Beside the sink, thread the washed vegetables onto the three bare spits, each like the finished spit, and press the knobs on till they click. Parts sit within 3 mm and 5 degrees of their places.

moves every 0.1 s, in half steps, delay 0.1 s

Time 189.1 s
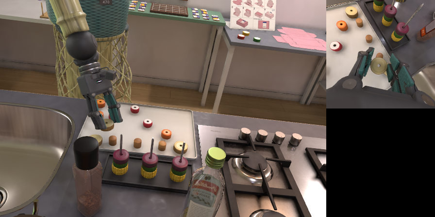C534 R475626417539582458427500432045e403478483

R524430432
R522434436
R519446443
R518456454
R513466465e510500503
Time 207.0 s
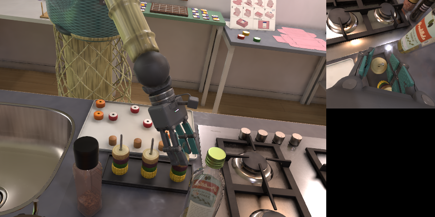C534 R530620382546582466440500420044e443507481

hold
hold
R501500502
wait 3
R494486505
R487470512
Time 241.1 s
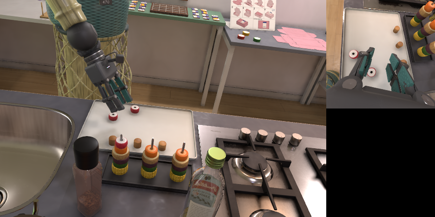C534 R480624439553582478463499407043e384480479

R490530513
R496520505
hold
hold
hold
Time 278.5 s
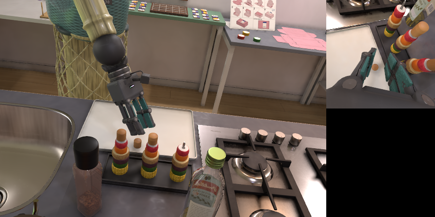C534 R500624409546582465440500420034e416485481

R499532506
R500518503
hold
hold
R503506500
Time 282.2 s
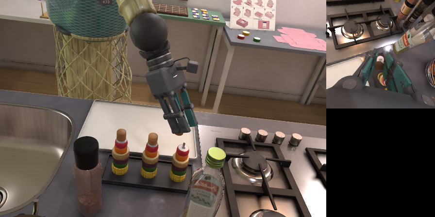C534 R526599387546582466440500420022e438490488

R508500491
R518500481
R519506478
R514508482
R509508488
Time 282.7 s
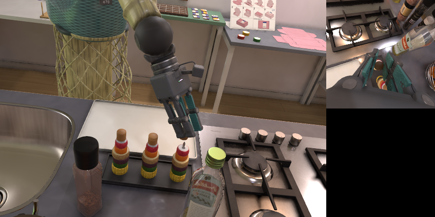C534 R530600383546582466440500420022e441494487

R504508495
R500514500
R501518502
R501518502
R500514500
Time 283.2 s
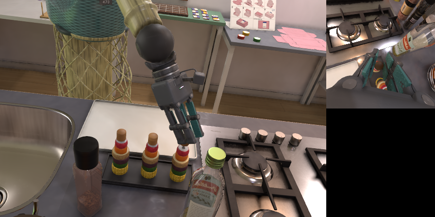C534 R531603382546582466440500420022e442498485

hold
hold
hold
R501500502500500500510
hold
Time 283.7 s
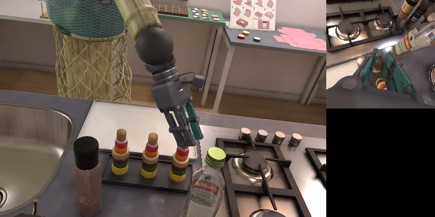C534 R531605382546582466440500420023e442499485

hold
hold
R500492500
R500480500
R502472499
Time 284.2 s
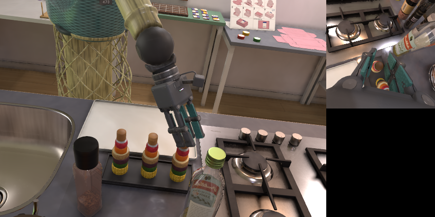C534 R531605382546582466440500420033e442499485

R503474498
R504484499
hold
hold
R500498500500500500467
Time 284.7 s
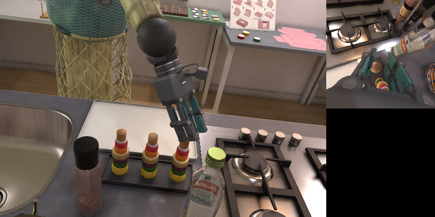C534 R531600381546582466440500420033e442497486

hold
hold
hold
R501502502
R501508502
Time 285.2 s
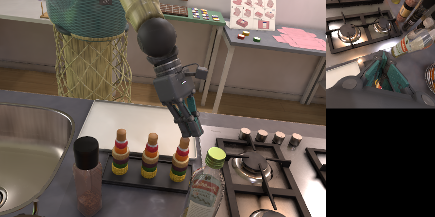C534 R531600381546582466440500420000e442497486

R500512500
R502516499
R503516498
R504522499
R506528498
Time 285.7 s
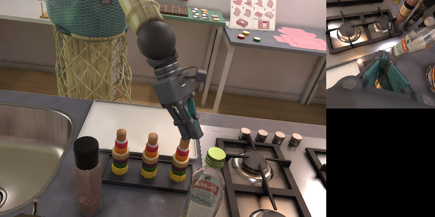C534 R531602381546582465440500420000e443498486

R506528498
hold
hold
R502514499
R498504501
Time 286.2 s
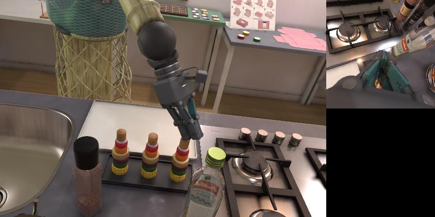C534 R531602381546582465440500420000e443499486

R498494501
R500486503500500500527
R500486503
hold
hold
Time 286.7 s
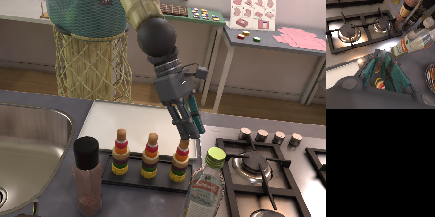C534 R531600381546582465440500420027e443497487

hold
R497510502
R496520505
R498528504
R498528501
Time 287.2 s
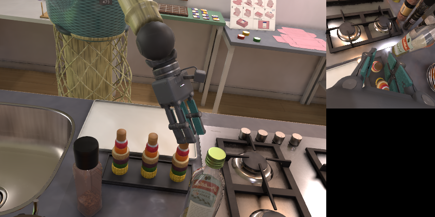C534 R531602382546582465440500420033e443497486

R498516501
hold
hold
R500500500500500500481
hold
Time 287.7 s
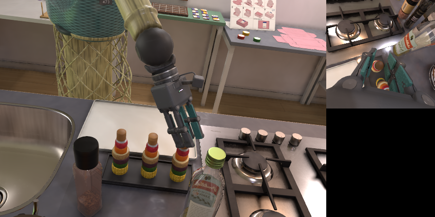C534 R530606382546582465440500420033e443499485

hold
R501500502
hold
hold
R501498502
R500496503
R500494503
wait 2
R500494503500500500511
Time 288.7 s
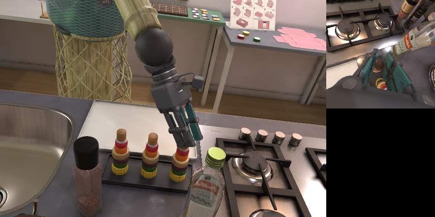C534 R530606382546582465440500420022e442499485

hold
hold
hold
R500494500502500499505
R498480501
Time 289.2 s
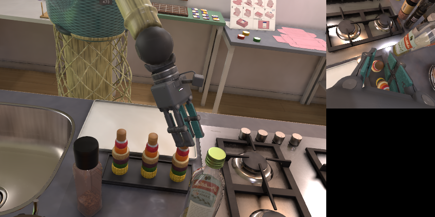C534 R530605382546582466440500420037e442498485

R489458506500500500511
R478438517
R465428527500500500510
R452430536e453424528
R447442540501500502506e449428529
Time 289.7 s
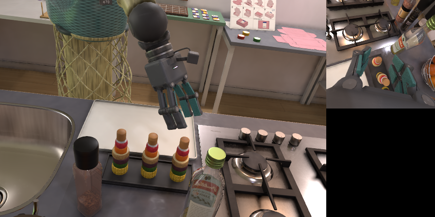C534 R524591386546582466440500420059e438487489

R449456539e454438525
R457470533e461452522
R469480526e472466516
R476488518500500500504e480476513
R481490514
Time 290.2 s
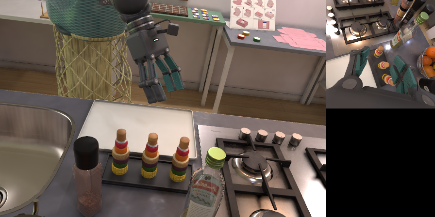C534 R513582395546582465440500420068e426472496

R486492511
R493496508
hold
hold
hold
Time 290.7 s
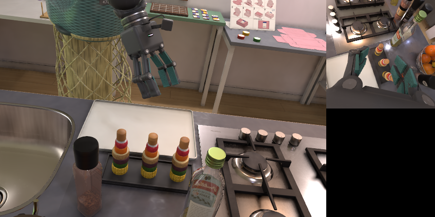C534 R510580397546582465440500420070e423469498

hold
hold
hold
hold
hold
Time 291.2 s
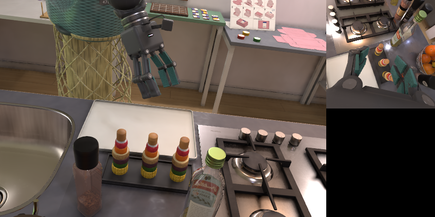C534 R510580397546582465440500420070e423469498

hold
hold
hold
hold
hold
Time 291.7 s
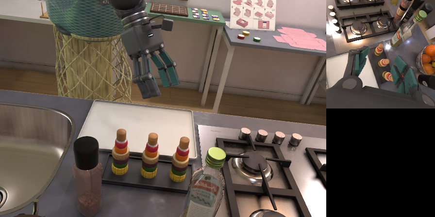C534 R510580397546582465440500420070e423469498

done
